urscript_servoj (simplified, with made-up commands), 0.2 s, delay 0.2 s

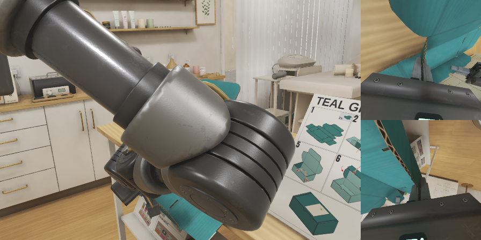R joints 44 35 -104 115 2 -39 13, 376 -32 898, 37 63 -68, -88 0 -47, 3. L joints 83 33 -116 101 -36 -5 -57, 509 132 964, 9 -43 -90, -51 -80 33, 2. Torso joints 902. Base. Camera 111 -651 1271, 52 81 -28, 84 -55 -5
right: servoj([0.7721, 0.6154, -1.8201, 2.0064, 0.0347, -0.6870, 0.2221])
right: rq_move(248)
left: servoj([1.4502, 0.5731, -2.0215, 1.7629, -0.6324, -0.0901, -0.9862])
left: rq_move(250)
set_torso([0.902])
set_base([0.000, 0.000, 0.0000])

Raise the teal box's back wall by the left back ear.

right: servoj([0.9244, 0.5998, -1.8017, 2.0016, -0.2673, -0.5972, 0.6017])
right: rq_move(255)
left: servoj([1.4331, 0.5094, -2.0261, 1.8537, -0.6836, -0.4317, -0.7723])
left: rq_move(255)
set_torso([0.904])
set_base([0.000, 0.000, -0.0003])
